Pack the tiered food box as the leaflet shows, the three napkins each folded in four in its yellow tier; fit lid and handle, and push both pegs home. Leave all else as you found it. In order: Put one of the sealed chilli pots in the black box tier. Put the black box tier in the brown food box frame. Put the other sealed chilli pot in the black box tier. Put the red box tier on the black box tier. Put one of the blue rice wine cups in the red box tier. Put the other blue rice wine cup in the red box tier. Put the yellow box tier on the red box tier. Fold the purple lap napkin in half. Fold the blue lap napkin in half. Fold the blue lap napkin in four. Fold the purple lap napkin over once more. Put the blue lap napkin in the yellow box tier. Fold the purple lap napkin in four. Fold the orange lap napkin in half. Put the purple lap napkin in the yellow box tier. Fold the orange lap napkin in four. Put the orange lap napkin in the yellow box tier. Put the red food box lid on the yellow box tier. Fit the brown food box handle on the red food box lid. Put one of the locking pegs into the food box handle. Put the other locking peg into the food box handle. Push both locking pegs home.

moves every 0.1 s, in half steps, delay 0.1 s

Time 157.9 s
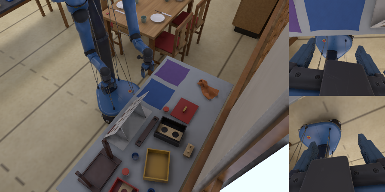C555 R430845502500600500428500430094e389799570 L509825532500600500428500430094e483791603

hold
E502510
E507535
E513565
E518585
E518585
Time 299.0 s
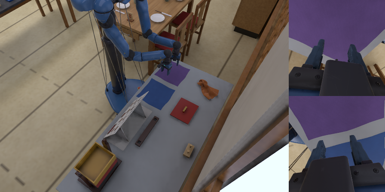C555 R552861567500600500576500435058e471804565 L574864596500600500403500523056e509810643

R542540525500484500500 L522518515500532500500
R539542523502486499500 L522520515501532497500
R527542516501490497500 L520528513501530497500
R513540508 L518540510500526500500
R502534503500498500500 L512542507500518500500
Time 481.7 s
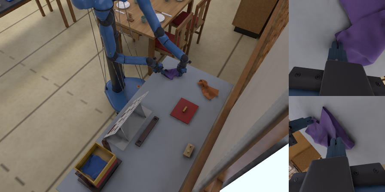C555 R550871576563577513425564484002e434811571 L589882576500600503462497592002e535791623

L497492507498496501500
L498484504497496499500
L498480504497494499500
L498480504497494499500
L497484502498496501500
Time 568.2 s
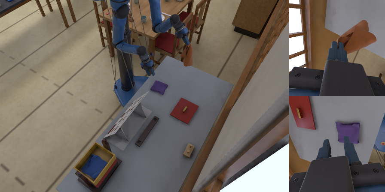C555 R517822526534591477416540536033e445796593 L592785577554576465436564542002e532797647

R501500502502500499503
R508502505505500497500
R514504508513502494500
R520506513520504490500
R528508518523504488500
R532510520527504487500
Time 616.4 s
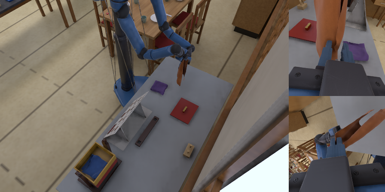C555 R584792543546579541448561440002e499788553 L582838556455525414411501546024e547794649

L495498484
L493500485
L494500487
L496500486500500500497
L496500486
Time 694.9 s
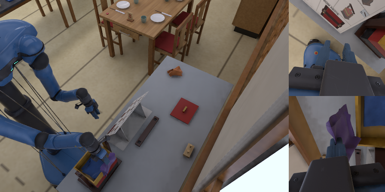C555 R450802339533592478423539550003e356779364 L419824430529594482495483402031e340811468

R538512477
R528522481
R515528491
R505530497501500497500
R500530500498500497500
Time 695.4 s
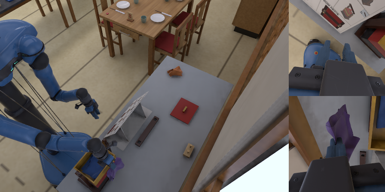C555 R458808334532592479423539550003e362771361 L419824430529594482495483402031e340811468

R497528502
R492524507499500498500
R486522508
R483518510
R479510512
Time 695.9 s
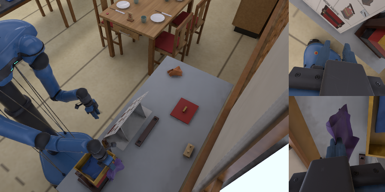C555 R456815335534591478423541550003e359775362 L419824430529594482495483402031e340811468

R479508512
R483506510
R486504508
R490504506
R495502503
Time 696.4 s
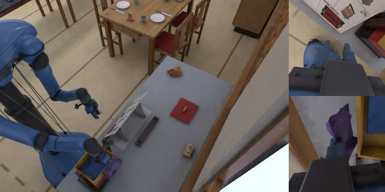C555 R451817338534591478423541550003e354781364 L419824430529594482495483402031e340811468

hold
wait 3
R495502503
R490502506
R486504508
R483506510500502500500
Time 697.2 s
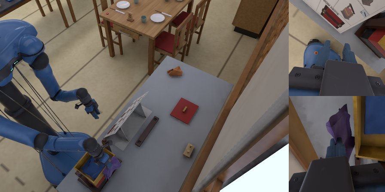C555 R450817339534591478423540550003e353783364 L419824430529594482495483402031e340811468

R479506512
R478506513
R478506511
R478508511
R478506513
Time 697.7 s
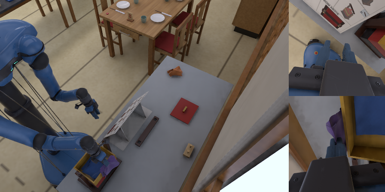C555 R444819343534591478424541550003e348788366 L419824430529594482495483402031e340811468

R476508515
R477506512
R477506512
R478506513
R478508513
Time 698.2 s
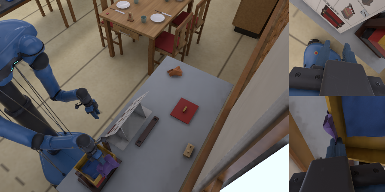C555 R439821346534591478424541550003e343792368 L419824430529594482495483402031e340811468

R478508513
R478508513
R478506513
R478508513
R478508513
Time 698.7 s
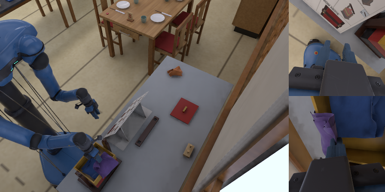C555 R432823350534591478424541550003e336797370 L419824430529594482495483402031e340811468

R478510513
R479508512
R478510511
R481510511
R483508510
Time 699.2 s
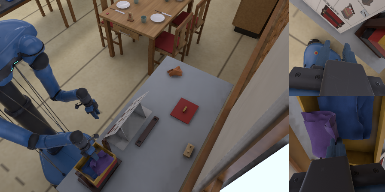C555 R427826353534591478424540550003e332800371 L419824430529594482495483402031e340811468

R486506508
R490506506
hold
R498500501
hold
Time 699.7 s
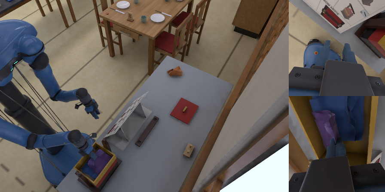C555 R423828355534591478424540550003e329802372 L419824430529594482495483402031e340811468

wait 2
R498502501
R497506502
R495508503
R495508503
R495510503501500502500
R495510503
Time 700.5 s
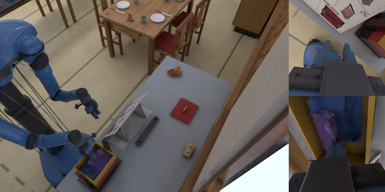C555 R422830356534592478424540550003e327802373 L419824430529594482495483402031e340811468

R495510503501500502500
R495510503
R495510503501500502500
R495508503
R495508503501500502500
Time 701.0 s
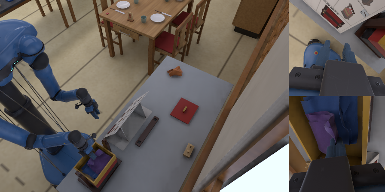C555 R421833357532592479423539551003e326803373 L419824430529594482495483402031e340811468

R495510503
R495510503502500503500
R497510502
R498508501502500503500
R498508501
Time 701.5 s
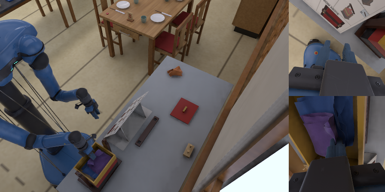C555 R420835358530593480422537551003e326803373 L419824430529594482495483402031e340811468

R500502500503500501500
R500500500
hold
hold
R498498501498502501509
R498498501499502503510
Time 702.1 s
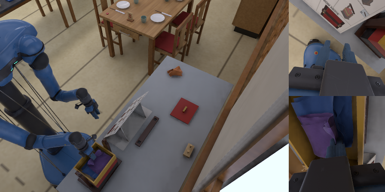C555 R420836358529594481422535551003e326803373 L419824430529594482495483402031e340811468

R498498501501500502505
R498498501501500502500
R498498501502500503497
R498496501
R497496499502500503507
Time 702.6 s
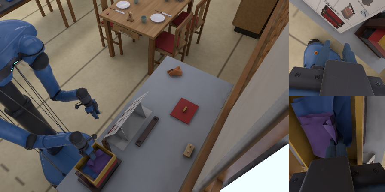C555 R420836358527594482421533552006e327802373 L419824430529594482495483402031e340811468

R497496502502500503510
R497496502502500503500
R497494502
R497490502501500502500
R497488502
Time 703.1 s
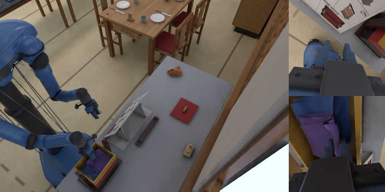C555 R419834358525595483420530553016e328802372 L419824430529594482495483402031e340811468

R498486504
R496486505
R495486503
R494486501
R497484502
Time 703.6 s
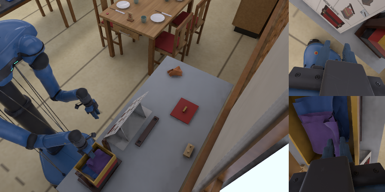C555 R418831359524596484420529553016e328802373 L419824430529594482495483402031e340811468

R497486502500500500503
R497486502
R495486503
R495484503
R494480501499500498500
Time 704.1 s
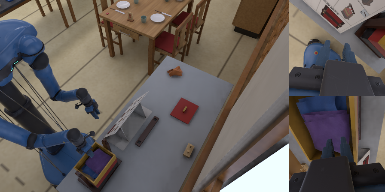C555 R417827360525596484420530553019e328802373 L419824430529594482495483402031e340811468

R491474501497500495500
R488472500496500493503
R488470500496500493500
R488470500494500494500
R490470499494500494500
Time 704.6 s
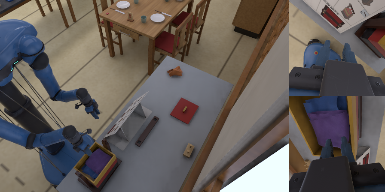C555 R414820360529594481422535552022e327802373 L419824430529594482495483402031e340811468

R490474499496500493500
R493480500497500495500
R496484500498500497503
hold
hold
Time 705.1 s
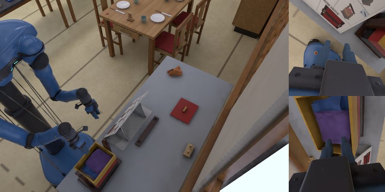C555 R412813360534591477424541550022e325803374 L419824430529594482495483402031e340811468

hold
hold
hold
hold
R487500498497498499500
R473500498496494500500
